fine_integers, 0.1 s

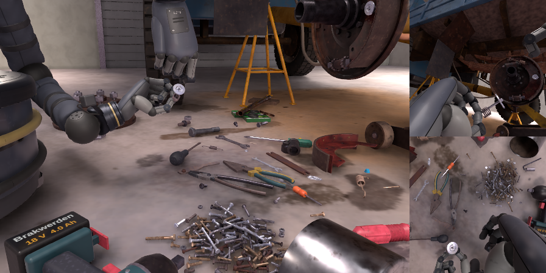R 502 194 280, -40 68 -61, 46 -43 -78, 22, tips 17 21 106, 17 73 107, 6 43 74, -10 40 66, -22 39 59. L 481 290 199, 96 21 -17, 0 -65 -76, 0, tips 17 -38 107, 19 -51 108, 7 -45 62, -10 -43 56, -22 -42 50. Camera 674 -421 327, -17 94 -29, 98 18 1
50234,19356,27986,-20986,-7836,1920,2182,1658,2122,10618,1686,7282,10732,649,4327,7433,-984,3983,6587,-2154,3908,5906,48085,28977,19943,-18854,6598,-14308,0,1744,-3836,10674,1914,-5071,10846,655,-4484,6238,-983,-4292,5598,-2165,-4161,5049

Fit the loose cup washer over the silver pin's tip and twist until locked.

50744,18413,28871,-20972,-7854,1951,2147,1652,2132,10610,1680,7216,10723,651,4336,7364,-983,3972,6593,-2159,3873,5915,51041,31094,18199,-20117,7609,-13441,0,2117,-6071,9029,2508,-2922,8866,655,-4490,6237,-994,-4315,5591,-2125,-4164,5039
